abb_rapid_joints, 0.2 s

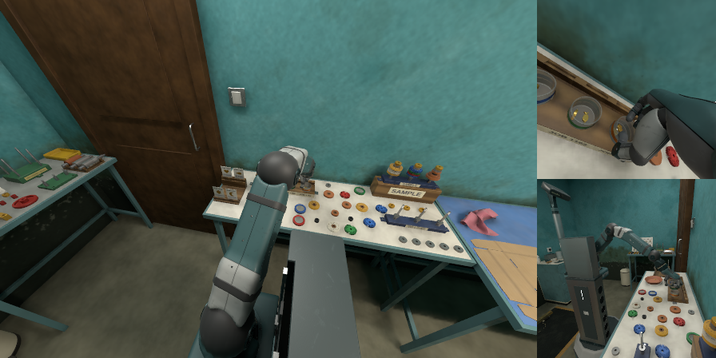R joints 104 43 83 17 2, -95 -666 861, 2 -1 -100, -27 -96 1, 13, tips 17 27 107, 18 66 108, 6 44 74. Torso joints 534. Base. Head -79 39. Camera -44 89 1497, 14 -76 -63, -98 -19 0
MoveAbsJ [104.4,42.5,82.8,17.3,1.7], vmax, fine, tool0;
g_MoveTo 12.7;
Set_thumb [17.5,27.4,106.7];
Set_index [17.7,66.4,107.8];
Set_middle [6.2,43.7,74.0];
Set_torso [534.0];
Set_base [0.0,0.0,0.0];
Set_head [-79.3,39.3];

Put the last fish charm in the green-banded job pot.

MoveAbsJ [101.7,37.8,91.2,13.5,5.2], vmax, fine, tool0;
g_MoveTo 12.8;
Set_thumb [17.4,27.5,106.6];
Set_index [17.9,65.9,107.8];
Set_middle [6.2,43.8,74.2];
